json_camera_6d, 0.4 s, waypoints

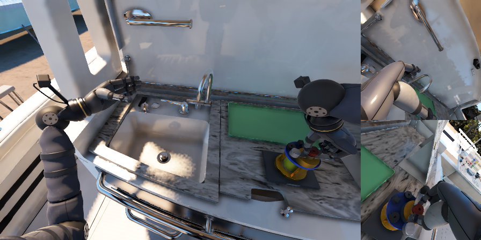R 381 90 461, 0 69 72, 99 8 -8, 10, tips 16 29 125, 15 63 125, 6 45 62, -10 43 56, -22 42 51. L -145 -95 490, 100 -6 -4, 1 66 -75, 96, tips 15 12 123, 21 -106 124, 4 -106 125, -13 -107 122, -28 -104 102. Base. Camera 542, 0 -70 -72
{"right": {"position": [0.381, 0.090, 0.461], "rotation": [0.113, -0.717, 0.688, 0.994, 0.081, -0.079], "gripper": 0.010, "thumb": [0.016, 0.029, 0.125], "index": [0.015, 0.063, 0.125], "middle": [0.006, 0.045, 0.062], "ring": [-0.010, 0.043, 0.056], "little": [-0.022, 0.042, 0.051]}, "left": {"position": [-0.145, -0.095, 0.490], "rotation": [-0.071, -0.746, -0.662, 0.013, 0.663, -0.749], "gripper": 0.096, "thumb": [0.015, 0.012, 0.123], "index": [0.021, -0.106, 0.124], "middle": [0.004, -0.106, 0.125], "ring": [-0.013, -0.107, 0.122], "little": [-0.028, -0.104, 0.102]}, "base": [0.000, 0.000, 0.000]}

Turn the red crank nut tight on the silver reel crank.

{"right": {"position": [0.381, 0.090, 0.460], "rotation": [0.315, -0.685, 0.658, 0.949, 0.228, -0.217], "gripper": 0.012, "thumb": [0.016, 0.027, 0.125], "index": [0.015, 0.066, 0.125], "middle": [0.006, 0.045, 0.062], "ring": [-0.011, 0.042, 0.056], "little": [-0.021, 0.041, 0.052]}, "left": {"position": [-0.144, -0.094, 0.490], "rotation": [-0.072, -0.746, -0.662, 0.012, 0.663, -0.748], "gripper": 0.096, "thumb": [0.015, 0.012, 0.123], "index": [0.021, -0.106, 0.124], "middle": [0.004, -0.106, 0.125], "ring": [-0.013, -0.107, 0.122], "little": [-0.028, -0.104, 0.102]}, "base": [0.000, 0.000, 0.000]}
